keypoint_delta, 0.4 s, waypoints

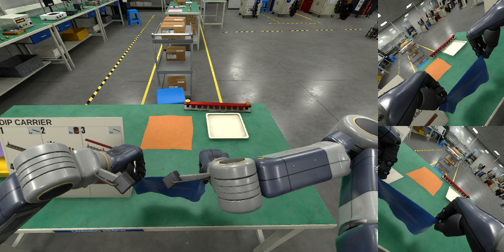R 47 435 249, -2 100 6, -5 -6 100, 0, tips 16 37 126, 24 52 126, 4 50 127, -12 46 121, -28 49 110. L -141 417 245, 11 99 4, -31 7 -95, 0, tips 15 -40 125, 22 -52 126, 4 -50 126, -13 -47 121, -27 -49 110. Base. Head 0 43. Camera 613, 0 68 73, 100 0 0

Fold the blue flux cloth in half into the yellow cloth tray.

R502500500t502524491i497488495m500492496r500500500l500501500 L501500500t501479492i498514494m500506497r500500500l500500500 B500508500 E501500
